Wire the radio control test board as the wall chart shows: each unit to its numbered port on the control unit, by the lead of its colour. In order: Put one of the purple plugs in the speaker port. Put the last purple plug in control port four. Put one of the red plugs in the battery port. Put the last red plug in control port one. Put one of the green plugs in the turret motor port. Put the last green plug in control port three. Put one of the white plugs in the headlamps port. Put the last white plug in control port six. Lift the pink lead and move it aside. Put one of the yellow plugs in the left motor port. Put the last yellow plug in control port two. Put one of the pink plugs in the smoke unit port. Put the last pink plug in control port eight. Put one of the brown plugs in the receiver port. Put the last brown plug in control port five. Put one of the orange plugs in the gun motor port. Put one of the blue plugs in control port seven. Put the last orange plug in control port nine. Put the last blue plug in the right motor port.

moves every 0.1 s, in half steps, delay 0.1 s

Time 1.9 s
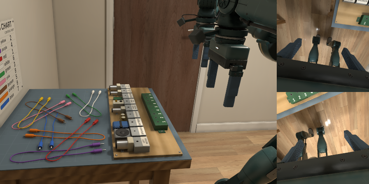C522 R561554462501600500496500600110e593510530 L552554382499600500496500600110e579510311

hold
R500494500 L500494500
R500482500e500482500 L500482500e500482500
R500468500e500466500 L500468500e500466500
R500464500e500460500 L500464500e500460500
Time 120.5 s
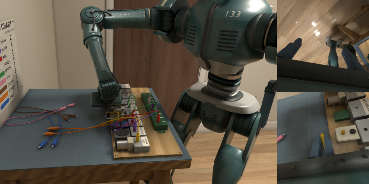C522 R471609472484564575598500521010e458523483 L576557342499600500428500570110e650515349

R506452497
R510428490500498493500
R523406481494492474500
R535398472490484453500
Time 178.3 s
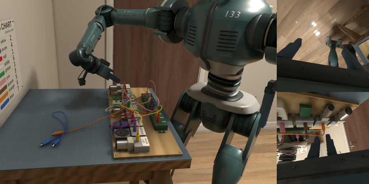C522 R482585496564559550438502578017e465522535 L576557342499600500428500570110e650515349

R455432407449496512500
R451452393440496516500e495476485
R451470389438494520500
R450484386439492522500
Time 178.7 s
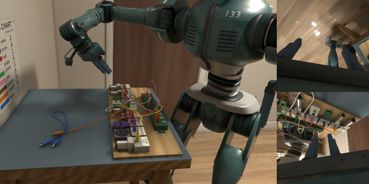C522 R472572475556579525434524572026e465517534 L576557342499600500428500570110e650515349

R450494386438490527500
R450504386441488530500
R450512386441488535500
R449520385443488539500e495498485
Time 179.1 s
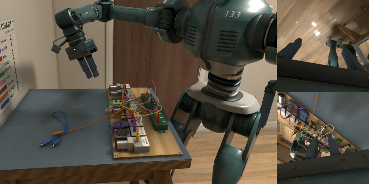C522 R462571451538592491423537552026e463516529 L576557342499600500428500570110e650515349

R450526386444488541500
R451532389447488543500
R454542395451490545500
R454550400454492547500
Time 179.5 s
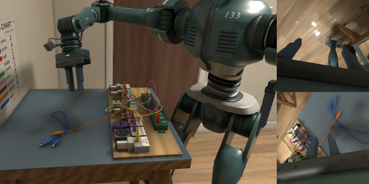C522 R452577427513589457409528531026e461517525 L576557342499600500428500570110e650516349

R459560407459494548500
R463572416464494546500
R474572437473496535500
R487562462485498519500
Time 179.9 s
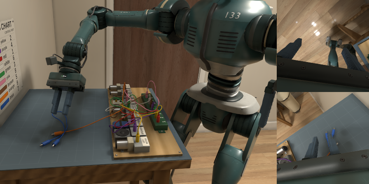C522 R443590408489574434402504521026e458523517 L576557342499600500428500570110e650516349

R496546484
R498530496
R500516500
R500508500
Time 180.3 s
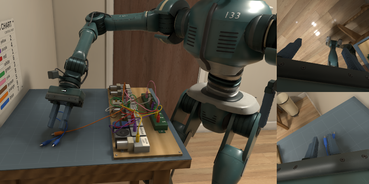C522 R442598405486571431402500520026e458528512 L576557342499600500428500570110e650516349

R500504500
hold
hold
R500516500500502500492
R501534498500506500500
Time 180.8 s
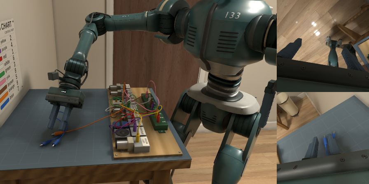C522 R442599405486571431402500520026e458529512 L576557342499600500428500570110e650516349

R500548496500506500500
R499548497
R500536500
R500520500
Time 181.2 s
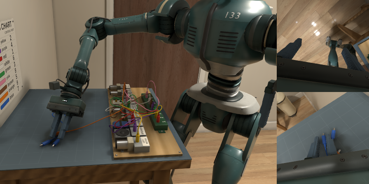C522 R443608404484571431403500523018e458534509 L576557342499600500428500570110e650516349

R500508500
R500502500500500500482
hold
hold
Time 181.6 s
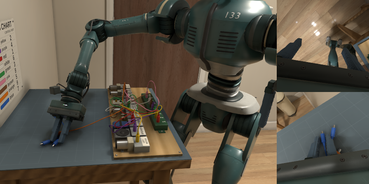C522 R443610404484571431403500523013e458536509 L576557342499600500428500570110e650516349

hold
hold
R500490500
R502476501
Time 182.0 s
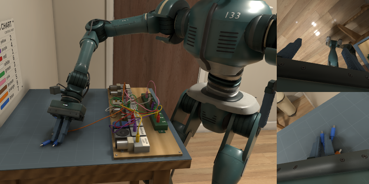C522 R443610404484571431403500523010e458536509 L576557342499600500428500570110e650516349

R509448508501500498500
R519424520505502496500
R535406539514504483500
R555402557525506468500e504434544
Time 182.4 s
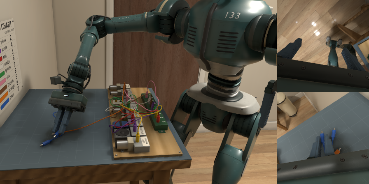C522 R444600406484572432403501524010e458530513 L576557342499600500428500570110e650516349

R572412572536508458500e506442538
R580426581543510453500e508456530 Le500500500
R584442586549512452500e506468517
R585454589553514452500e502474504
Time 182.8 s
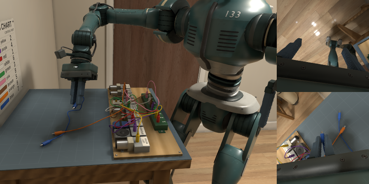C522 R457581420501587452408520533010e460519522 L576557342499600500428500570110e650515349

R588466592557516454500e501478498
R590476596560516456500
R590488596564516461500
R589498593566516466500
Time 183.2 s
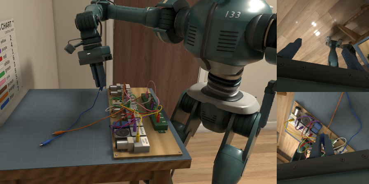C522 R475573440527595487421530554010e460514523 L576557342499600500428500570110e650516349

R589512593566516469500e495498481
R592524593566514474500
R591542587563512479500
R587560581556508484500
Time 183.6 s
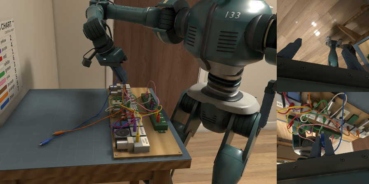C522 R494575459548584525434516573010e459515520 L576557342499600500428500570110e650516349

R569568561536504491500
R550570541514502496500
R532554521503502499500
R516536509
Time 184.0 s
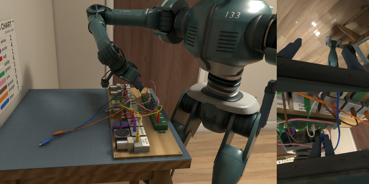C522 R509588473555571545437500578010e458522516 L576557342499600500428500570110e650516349

R506522501e498500492
R504514500e499498490
Re500502496
R500502500
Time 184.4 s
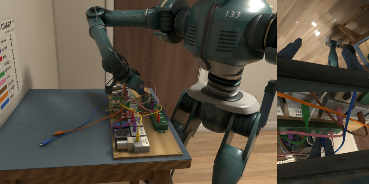C522 R512594474555571544438500578010e458523514 L576557342499600500428500570110e650515349

hold
hold
hold
hold
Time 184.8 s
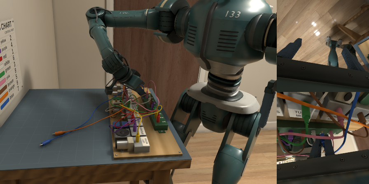C522 R512594474555571544438500578010e458524515 L576557342499600500428500570110e650515349

R508500507499500502500
R515502511
R519504515498500503500
R521506516496500502500
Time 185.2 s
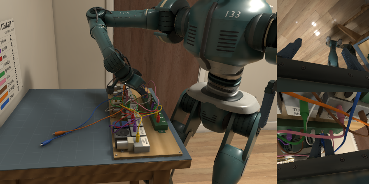C522 R513595475555571544438500578010e458524515 L576557342499600500428500570110e650515349

R519508515496500502500
R515510511
R508510507
R503510502
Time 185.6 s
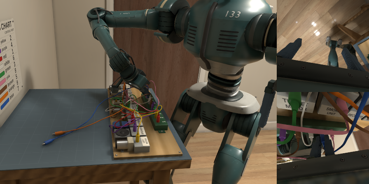C522 R517596478553573543438500578010e459525518 L576557342499600500428500570110e650515349

R500512500
R500516500
R500520500
R500524500499500502500
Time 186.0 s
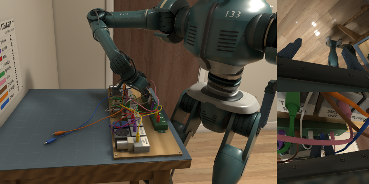C522 R517598478554573543437500578010e459526517 L576557342499600500428500570110e650515349

hold
hold
R500506500
R500500500
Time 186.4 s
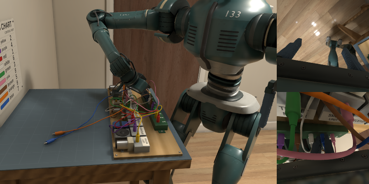C522 R517600478554572543437500578010e458526516 L576557342499600500428500570110e650515349

hold
hold
R500500500500500500510
R500500500500500500507
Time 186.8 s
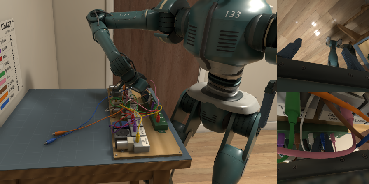C522 R517600479553573543437500578010e459526517 L576557342499600500428500570110e650515349

hold
hold
hold
hold
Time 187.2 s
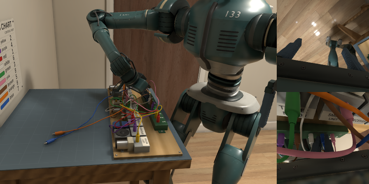C522 R517600479553573543437500578011e459526517 L576557342499600500428500570110e650515349

R498498499
R495492497
R489484491
R479472484
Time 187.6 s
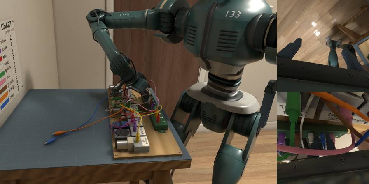C522 R517599478553573543437500578017e459526517 L576557342499600500428500570110e650515349

R470458476499500502500e498474496
R457436466498502508500
R444422456494502518512
R425434443491504536500
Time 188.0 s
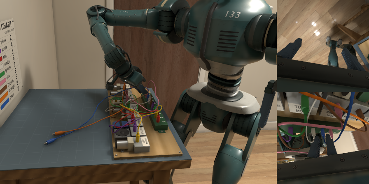C522 R511590473552575542438499578017e458521517 L576557342499600500428500570110e650516349

R408456431486506552500e497456473
R400476421482508559500e496458467
R398490420478508561500e497466466
R396504419474510561500e497478468
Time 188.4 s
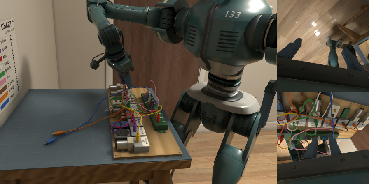C522 R492580459525591532443487581029e458512513 L576557342499600500428500570110e650515349

R394512420472512560500e497486468
R395518421469512561500e497494468
R396524419467510562500e496504467
R400530421464510558500e496514467
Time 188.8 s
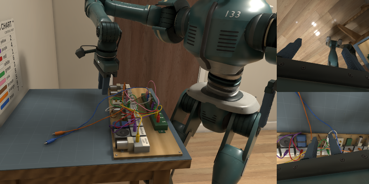C522 R470581442484598513457482589029e457509506 L576557342499600500428500570110e650515349

R401536424462508557500e496522463
R405546429461508556500
R415552435462506550500
R438550451473504535500
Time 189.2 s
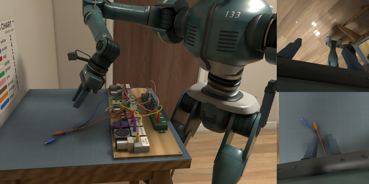C522 R450589426446584491470491595029e456513498 L576557342499600500428500570110e650515349

R462544469484500521500
R483534486492498509500
R493524496
R498514499
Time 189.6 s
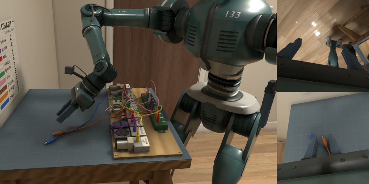C522 R440597418432571481472499596029e456520492 L576557342499600500428500570110e650515349

hold
hold
hold
R500516500500502500497
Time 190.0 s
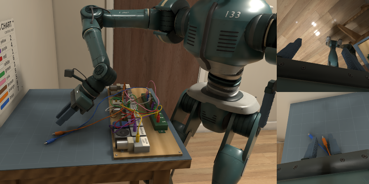C522 R440599418432571480471499596029e457521492 L576557342499600500428500570110e650515349

R498532499
R498544499
R500546500
R499536502
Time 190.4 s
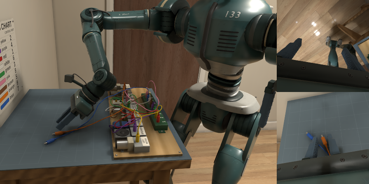C522 R440605418432571481472499596026e457525490 L576557342499600500428500570110e650515349

R500522500
hold
R502504501500500500474
hold
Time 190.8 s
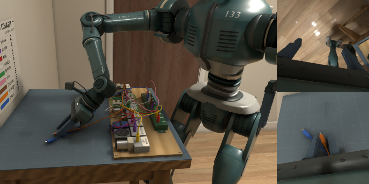C522 R440610418432571481472500596026e457528488 L576557342499600500428500570110e650515349

R499502502500500500500
R499502502
hold
hold
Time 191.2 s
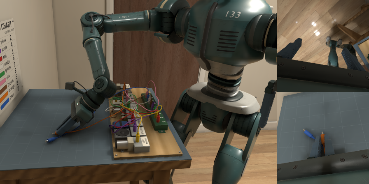C522 R440610418432570480472500596010e457528488 L576557342499600500428500570110e650515349

hold
R501492503
R502478504
R508450509501500498500
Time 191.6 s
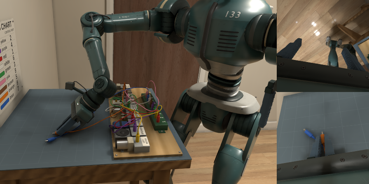C522 R440609418432571480472500596010e457527489 L576557342499600500428500570110e650515349

R520424518503500495500
R537406540512498484500e495434548 Le502500501
R552402558523496472500
R566410573533496459500
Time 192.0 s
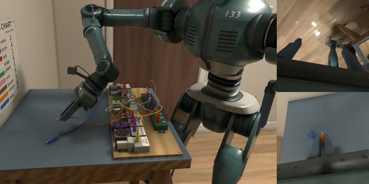C522 R444595423436575483472498596010e456518496 L576557342499600500428500570110e650515349

R577426582537494452500
R582442589538492446500
R585454593539490441500
R588466595536490438500
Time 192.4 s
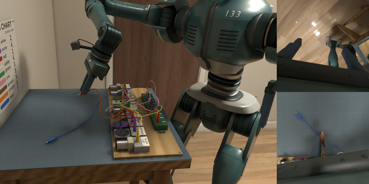C522 R459579440463593501464485592010e458508509 L576557342499600500428500570110e650515349

R590476596534488437500
R591488594532488437500e511510545
R593498595530490436500e512514544
R593510595526490434500 Le503494502
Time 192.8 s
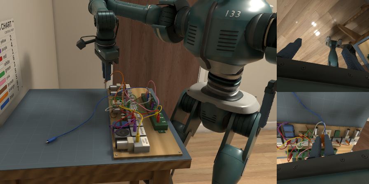C522 R477573460505597524449482584010e460508520 L576557342499600500428500570110e650516349

R591522594524492435500
R591542590519494439500
R587560581517496447500
R572568560510496467500
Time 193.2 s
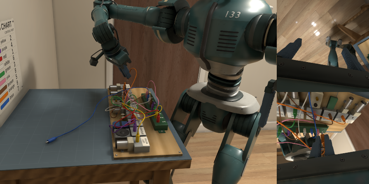C522 R497578479545580540439494579010e463515530 L576557342499600500428500570110e650515349

R551568539
R530554520
R516538509
R505522503
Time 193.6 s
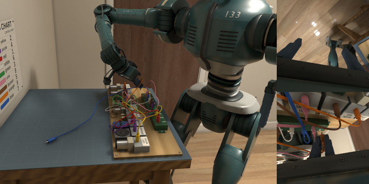C522 R509591489555570545437500578010e464521532 L576557342499600500428500570110e650515349

R503512502
R500506500
hold
hold
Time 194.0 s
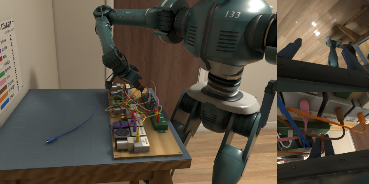C522 R510595489555571544437500578010e463522531 L576557342499600500428500570110e650515349

hold
R507500504
R515502511
R519506515498502499500
R521506516
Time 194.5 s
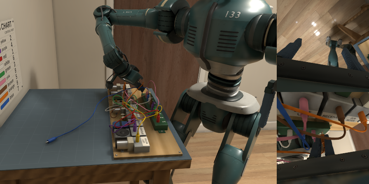C522 R511595490555571544437500578010e464522532 L576557342499600500428500570110e650515349

R517508514
R513510510
R508510507
R502510504
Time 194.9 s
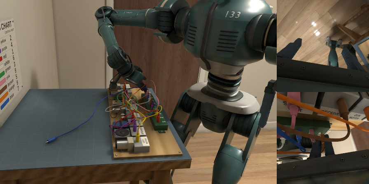C522 R514597493556571543438501578010e465523535 L576557342499600500428500570110e650515349

R500514500
R498518499
R500520500
R500522500
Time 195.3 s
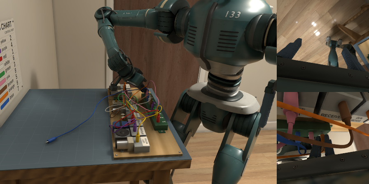C522 R515599494556570544438501578010e465524534 L576557342499600500428500570110e650515349

R500520500
hold
R500506500
R500500500
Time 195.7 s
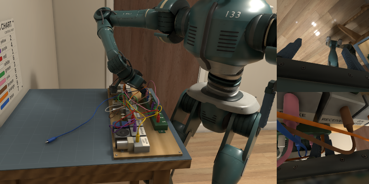C522 R515600494556570544438501578010e464525532 L576557342499600500428500570110e650515349

hold
hold
hold
R500500500499500502510
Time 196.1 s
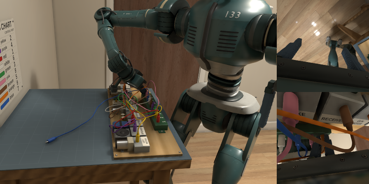C522 R515600494556571543438501578010e464525533 L576557342499600500428500570110e650515349

R500500500499500502507
hold
hold
R498498499
R494492494
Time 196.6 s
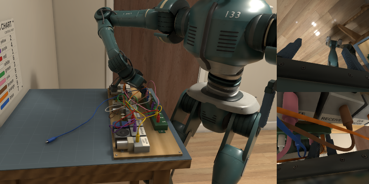C522 R515600494555571543438501578017e465524533 L576557342499600500428500570110e650515349

R489484491
R479472484
R470460476
R459440463496498502500
